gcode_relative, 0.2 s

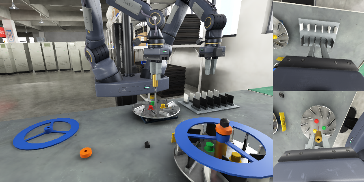R 389 24 174, 0 0 -100, -96 -27 0, 23. L 379 315 172, 0 0 -100, 0 100 0, 19. Base. Camera 975 -228 296, -92 26 -28, 28 96 -3

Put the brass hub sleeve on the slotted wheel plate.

T1 G91 G1 X0.0 Y-0.2 Z-4.1 A-0.1 B0.2 C3.1 S0.0
